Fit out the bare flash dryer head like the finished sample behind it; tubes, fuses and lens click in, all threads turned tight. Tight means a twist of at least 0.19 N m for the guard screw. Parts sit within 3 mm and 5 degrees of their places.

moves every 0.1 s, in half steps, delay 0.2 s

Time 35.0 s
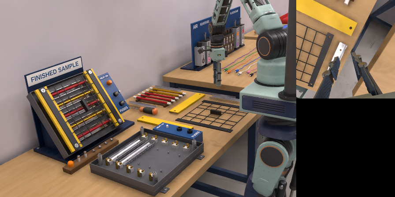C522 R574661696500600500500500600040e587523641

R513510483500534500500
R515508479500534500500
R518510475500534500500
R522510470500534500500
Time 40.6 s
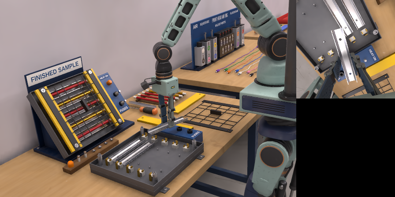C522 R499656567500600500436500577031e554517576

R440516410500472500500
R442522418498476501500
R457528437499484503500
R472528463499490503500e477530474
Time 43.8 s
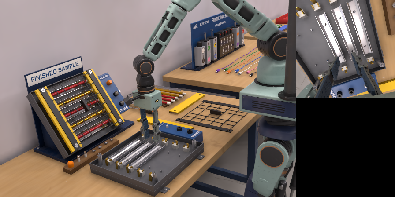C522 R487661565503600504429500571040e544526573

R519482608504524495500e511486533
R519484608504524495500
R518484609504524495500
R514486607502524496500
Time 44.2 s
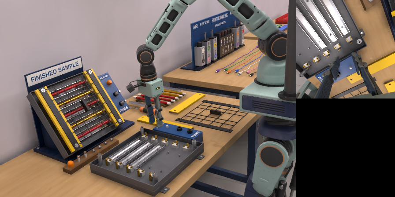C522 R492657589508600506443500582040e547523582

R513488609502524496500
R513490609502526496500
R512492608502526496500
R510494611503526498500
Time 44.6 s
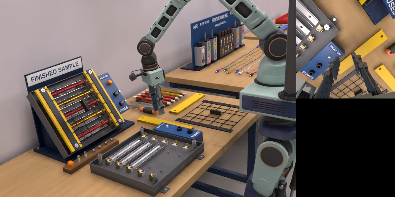C522 R495654612511599505460500592040e548523591

R511496613502526499500
R509498610500526500500
R509498610501526502500
R508500612501526502500
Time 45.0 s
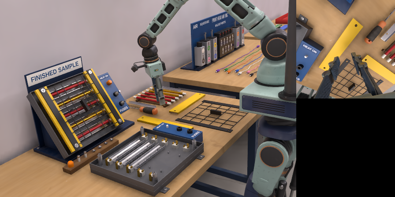C522 R498653639513599503481500598040e547526602

R508502612502526503500
R507504611500526504500
R505506607501526506500
R505508612501526506500e498538553
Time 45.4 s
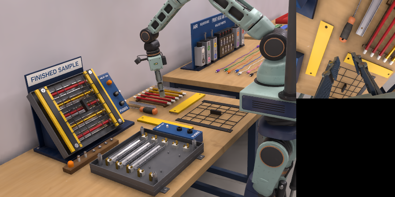C522 R499654660512599500498500600040e547532615

R504510610502526508500
R506510609502526508500
R506512609504526510500
R506516609505526511500
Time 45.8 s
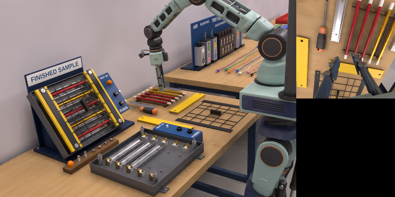C522 R501655685507600499518499598040e546541628

R506518609506528513500
R507518611506528513500
R505520612507526515500
R507524611509524515500
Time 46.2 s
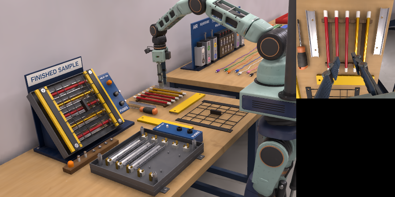C522 R502659709499600501538499592040e550554641

R508526608510524517500
R508524601512524519500
R508524582511520514500
R504520552508512509500
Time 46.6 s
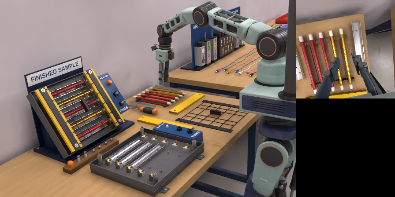C522 R505665734487599510556499583040e556570653

R500512526506504506500
hold
hold
R499500498
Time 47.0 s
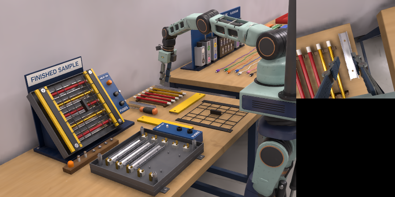C522 R505667739484598513559499581040e558575656

hold
R500502500
R505516504502500503500
R510530508502500508500
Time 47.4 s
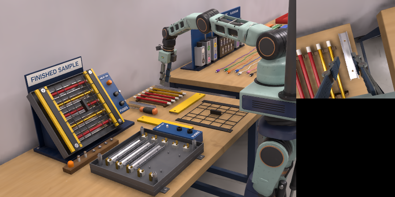C522 R505668739484598513559498581040e558574656

R511536510502500508500
R507536507501500506500
R502530503
R501520502
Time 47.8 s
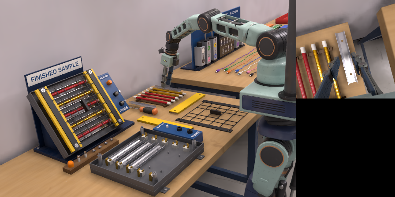C522 R507675741479597515559500581040e560575658

R500508500
hold
hold
R500500500500500500489
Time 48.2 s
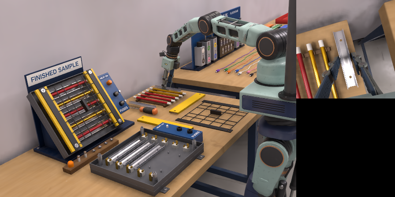C522 R507677741479597515559500581040e560577658

hold
hold
hold
hold
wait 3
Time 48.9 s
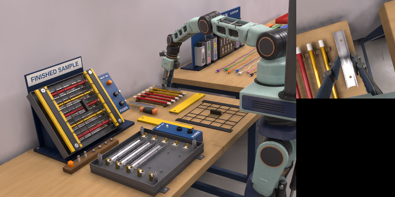C522 R507677741479597515559500581032e560577658

R500500500500500500496
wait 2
R501478497
R501454490499502498500
R500438462495510491500
R502442431488516484500
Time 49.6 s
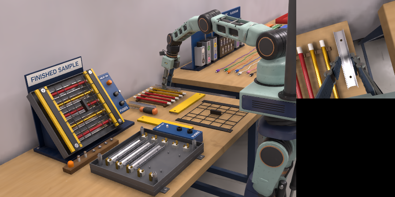C522 R507672740479597515559500580032e560572657

R504448411484520482500
R505456401481522481500
R504462396480526479500e465456447
R503466395480526482500e467464450
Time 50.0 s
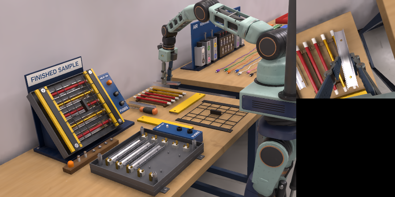C522 R508660720494600505572500569032e554557647

R502470396481526484500
R503472395482528485500
R501474391480528487500
R499476392479528489500
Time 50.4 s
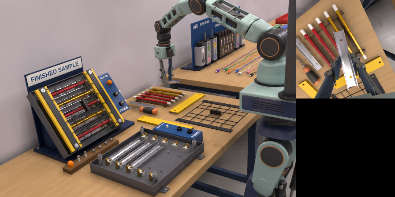C522 R508654700504600494583500556032e548548636

R499478392483530492500
R498478391484530493500
R498478391484528493500
R497480392485530495500
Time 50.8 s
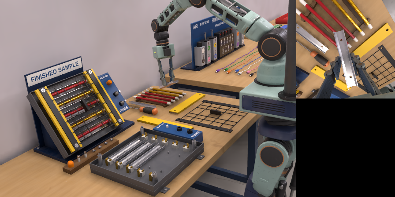C522 R508649677507598481593500536032e547539626

R497484392489530497500
R496484390489530497500
R494486391492530498500
R493488394494528499500
